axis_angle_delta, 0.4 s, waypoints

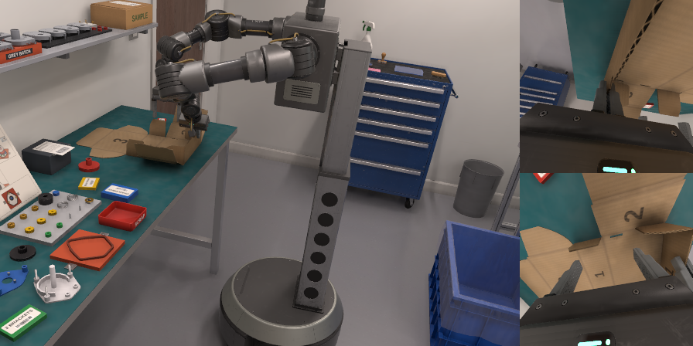R 597 -78 103, 0 0 -100, -100 -1 0, 93. L 448 -22 67, 2 -57 -82, 100 1 2, 3. Base. Camera -39 1702 791, 11 -89 -44, -98 -17 11

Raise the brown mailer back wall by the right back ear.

right position: 3.6 -1.8 -6.1; rotation: -0.43 0.82 -0.39 0.2; gripper: 10.0
left position: 0.0 0.0 -0.5; rotation: 0.05 0.99 -0.13 0.9; gripper: 0.0
